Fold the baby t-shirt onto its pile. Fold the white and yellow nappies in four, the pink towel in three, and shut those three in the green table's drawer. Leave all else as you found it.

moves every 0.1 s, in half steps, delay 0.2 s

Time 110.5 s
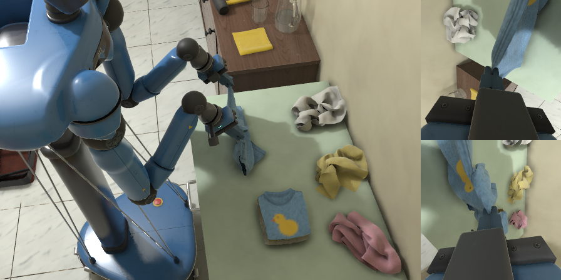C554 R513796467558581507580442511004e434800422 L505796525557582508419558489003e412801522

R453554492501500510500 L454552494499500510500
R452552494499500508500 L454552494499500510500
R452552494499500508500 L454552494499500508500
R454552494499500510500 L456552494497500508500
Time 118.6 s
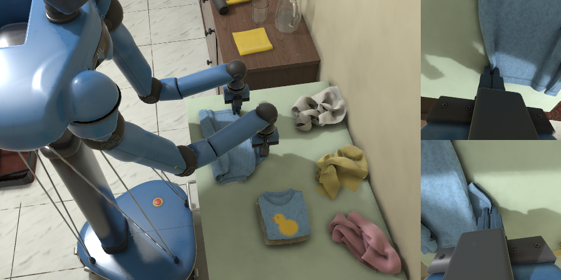C554 R535843481500600500599500513005e467787440 L512844533500600500401500487005e433798524

L494504499
L496504499
hold
hold
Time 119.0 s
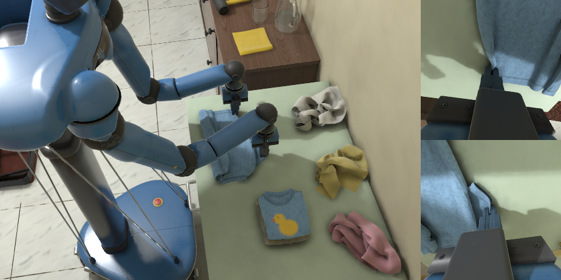C554 R535843481500600500599500513002e467787440 L511844532500600500401500487003e432799524

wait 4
R504492497500500498500 L498494500500500498500
R511478495501500494500 L498484500501500494500
R513468496501502490500 L498478500501500490500
R511462495501502490500 L496478499501500490500
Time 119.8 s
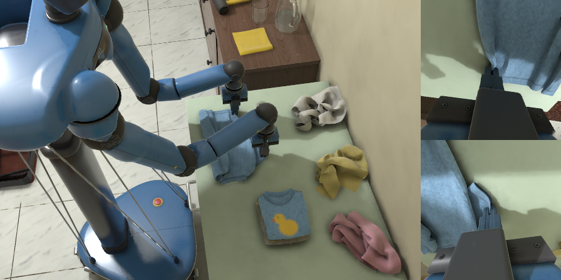C554 R535843481501600500599499514002e467788439 L510843532501600500401501487003e432799524

R501460494502500488500 L496478499502500488500
R491462495502500484500 L496480499502500486500
R480462495502500482500 L494484499502500486500
R471462494502500484500 L492484499502500486500
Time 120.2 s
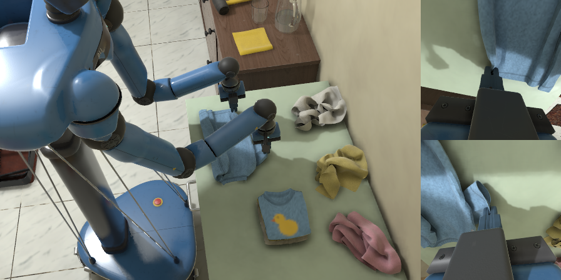C554 R537834480510599501599490513002e463790437 L510838532510600501401510487003e426800523

R465470491502500486500 L492488499502500488500
R463480489500500488500 L490492499501500492500
R459492491501500492500 L488496498501500494500
R457498490501500494500 L484500496
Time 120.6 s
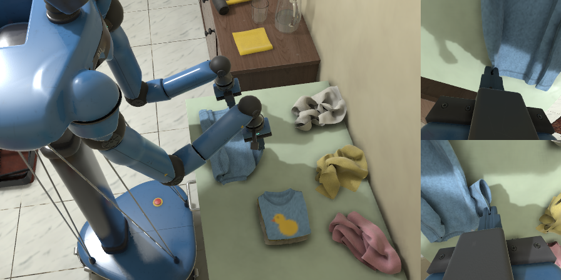C554 R531827479521598503597479513002e456794434 L508835532518598502403518487003e421800523

R453500488501500496500 L484500496
R449500487501500496500 L484500498
R449502487 L484502498
R453502490 L486502496500500502500
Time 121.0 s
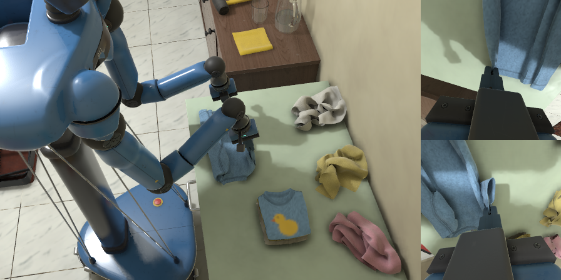C554 R522826476526596503596474513002e446797430 L505835532521598503403521487003e417800522

R457510490499500506500 L488506496499500504500
R459520491498500512500 L490512499499500508500
R461530491498500516500 L490518499498500514500
R463538491497500522500 L492522499498500518500
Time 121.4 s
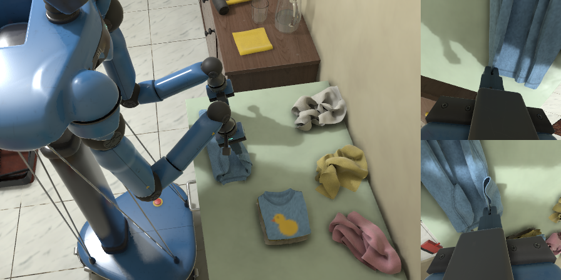C554 R511827474526597503596474512002e439799425 L502835531519598503403520487003e415801522

R467536492497500522500 L492520497498500518500
R472530494498500518500 L492516497498500516500
R484518496499500510500 L496510499499500510500
R494506499499500504500
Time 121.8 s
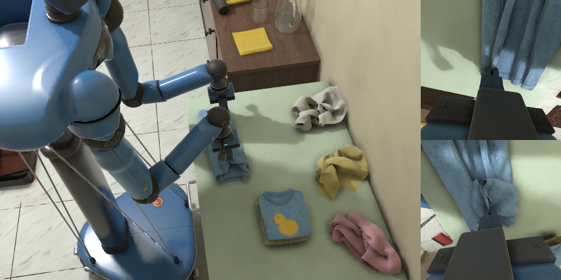C554 R503834472512599501598488513002e437800423 L500840531507600501401507487003e419800522

L498500500
hold
hold
hold
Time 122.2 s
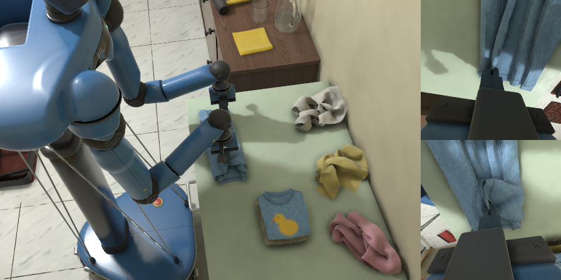C554 R501837472507600501599493513002e437800423 L500841531503600500401503487003e420800523

R496502498499500506500 L500502500500500502500
R493506495499500510500 L498504500499500504500
R492508497499500510500 L498506500499500506500
R492506497499500508510 L500504500499500504510
